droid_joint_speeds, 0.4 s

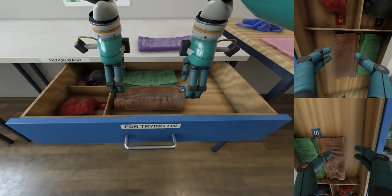R joints 52 32 -45 93 52 -99 -126, 467 -122 817, 7 1 -100, -100 0 -7, 58, tips 0 -38 145, 12 37 146, -12 37 147. L joints 89 38 -98 90 -101 61 75, 492 84 819, 17 0 -98, 98 -1 17, 59, tips 0 38 146, 12 -38 147, -12 -37 146. Torso joints 489. Base. Head 0 46. Camera 189 0 1048, 70 0 -72, 0 -100 0

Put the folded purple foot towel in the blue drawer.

[0.03, 0.28, -0.08, 0.20, 0.42, -0.06, 0.10, 0.54, 0.000, 0.000, 0.000, 0.000, 0.000, 0.000, 0.000, 0.000, 0.000, 0.14, 0.06, 0.11, -0.09, 0.28, 0.16, -0.23, 0.54, 0.000, 0.000, 0.000, 0.000, 0.000, 0.000, 0.000, 0.000, 0.000, 0.000, 0.000, 0.000, 0.000, 0.00, 0.00]
